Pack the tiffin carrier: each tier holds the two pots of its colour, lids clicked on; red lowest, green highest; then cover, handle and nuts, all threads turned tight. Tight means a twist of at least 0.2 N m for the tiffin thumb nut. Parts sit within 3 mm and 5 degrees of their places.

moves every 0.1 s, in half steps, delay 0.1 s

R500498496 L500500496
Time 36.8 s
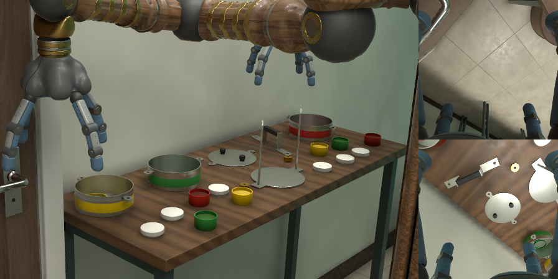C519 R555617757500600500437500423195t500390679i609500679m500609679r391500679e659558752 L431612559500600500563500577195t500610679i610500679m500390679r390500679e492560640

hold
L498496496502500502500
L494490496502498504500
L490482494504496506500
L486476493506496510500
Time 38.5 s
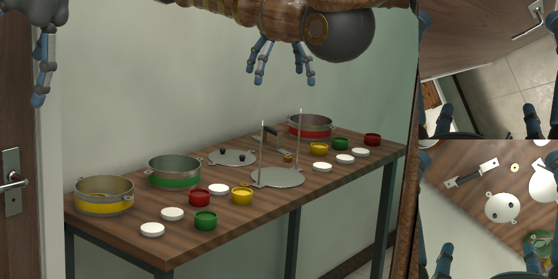C519 R555617757500600500437500423195t500390679i609500679m500609679r391500679e659558752 L409562544442580517543512589195t500610679i610500679m500390679r390500679e477537627

L493350422506488548500e470452455
L503346418502488548500e472452451
L515346413496488548500e474456449
L525346413492488546500e474462447
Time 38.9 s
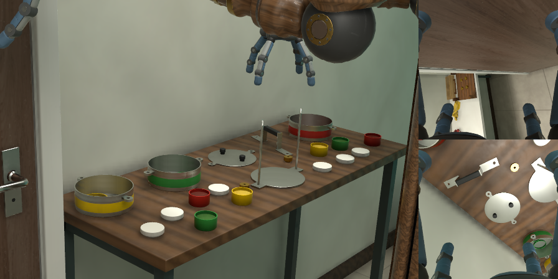C519 R555617757500600500437500423195t500390679i609500679m500609679r391500679e659558752 L407527527417554512529523593195t500610679i610500679m500390679r390500679e470525616

L533350415488488545500e474468445
L539358416484488541500e474474443
L543364420477488537500e474482443
L545368426473488533500e474488441
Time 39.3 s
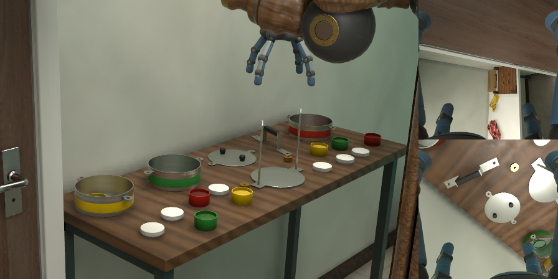C519 R555617757500600500437500423195t500390679i609500679m500609679r391500679e659558752 L414493508404526500511540591195t500610679i610500679m500390679r390500679e464516602

L547374434471486531500e474496441
L548378442469486527500e476498441
L548384450465486523500e478500439
L550388458463486521500e477504435
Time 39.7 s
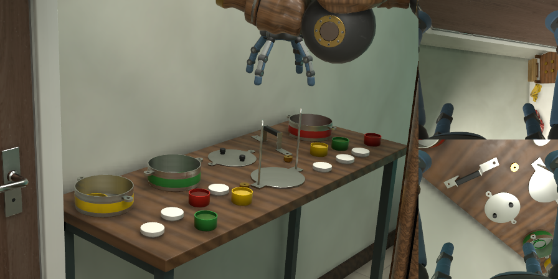C519 R555617757500600500437500423195t500390679i609500679m500609679r391500679e659558752 L426461493401502485490563577195t500610679i610500679m500390679r390500679e457512583

L551390466463486519500e479504433
R502498498 L553394474461486518500e481504433
L551398484461486516500e485504431
L550402494460486512500e487504430
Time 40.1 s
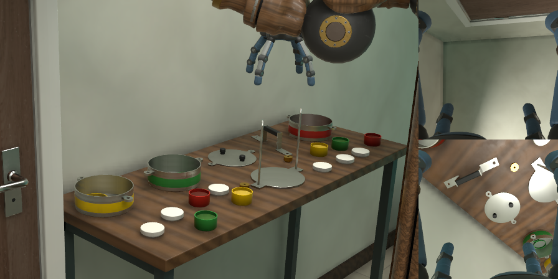C519 R555617757500600500437500423195t500390679i609500679m500609679r391500679e659558752 L436439488403487477476579557195t500610679i610500679m500390679r390500679e454510570

L546406500458486510500e491504428
L542412508456486508500e493506428
L539418514458486506500e495506428
L533426521458488504500e499504428
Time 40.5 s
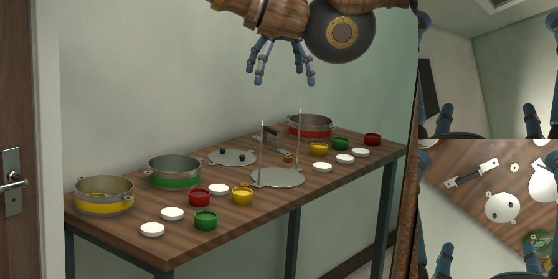C519 R555617757500600500437500423195t500390679i609500679m500609679r391500679e659558752 L447416490408473472466591523195t500610679i610500679m500390679r390500679e452509549

L527434525458488502500e501506428
L519442529458488500500e505506428
L511450532460488498500e507506428
L505456534460488496500e511504428
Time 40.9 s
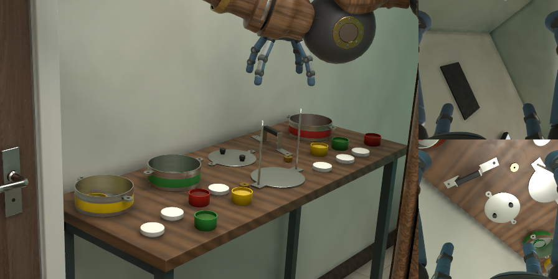C519 R555617757500600500437500423195t500390679i609500679m500609679r391500679e659558752 L452403497410466473468594490195t500610679i610500679m500390679r390500679e454508531

L501464536460490494500e515502429
L498470538462490492500e517502431
L494476540464490489500e521496435
L488484543463492487500e524496437
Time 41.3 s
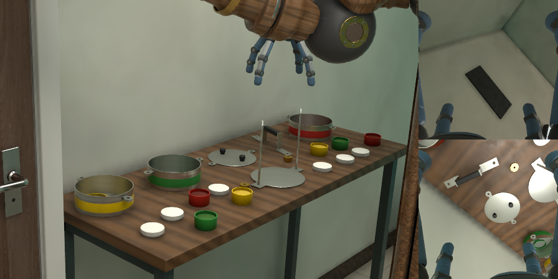C519 R555617757500600500437500423195t500390679i609500679m500609679r391500679e659558752 L451396506410465474475590463195t500610679i610500679m500390679r390500679e457508519

L484492541463492487500e526498439
L482498541465494485500e528496441
L478504539467494483500e530492445
L475510535467494483500e530492447
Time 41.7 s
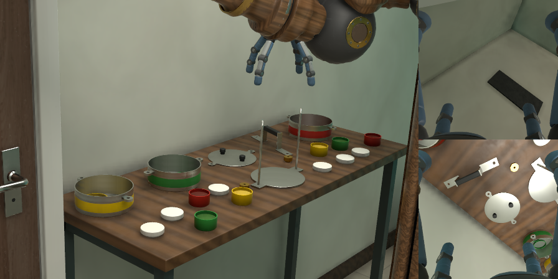C519 R555617757500600500437500423195t500390679i609500679m500609679r391500679e659558752 L446395517408469477490577437195t500610679i610500679m500390679r390500679e466505502

L473518533469494483500e532492451
L471524529471494481500e532492455
L469528523473494479500e532492457
L467532517475494479500e532490459
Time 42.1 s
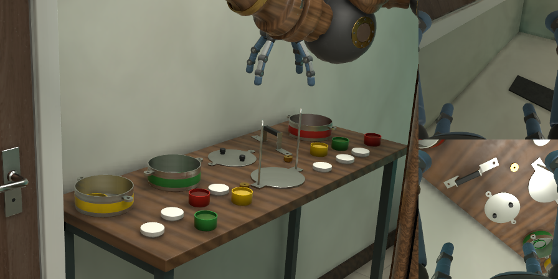C519 R555617757500600500437500423195t500390679i609500679m500609679r391500679e659558752 L439401524405477477505561421195t500610679i610500679m500390679r390500679e474502491

L466536509479494479500e532492461
L468538503481496479500e533492465
L470540499481496479500e531494469
L470542497483494481500e529492473
